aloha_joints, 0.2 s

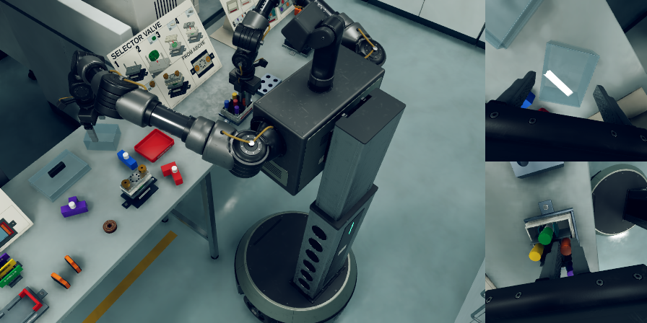R joints 112 6 -115 123 -60 7 -73, 395 -63 68, 0 0 -100, -99 -13 0, 16. L joints 105 26 -132 53 -69 32 -20, 657 402 80, 0 0 -100, 67 -74 0, 94. Torso joints 710. Base. Camera -418 762 1251, 42 -42 -80, -71 -71 0
[1.841, 0.456, -2.303, 0.932, -1.202, 0.552, -0.341, 0.85, 1.953, 0.096, -2.000, 2.139, -1.048, 0.123, -1.283, 0.15, 0.710, 0.000, 0.000, 0.000]

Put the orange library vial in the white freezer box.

[1.817, 0.464, -2.290, 0.944, -1.184, 0.527, -0.328, 0.85, 1.952, 0.095, -2.000, 2.136, -1.048, 0.124, -1.284, 0.25, 0.710, 0.000, 0.000, 0.000]
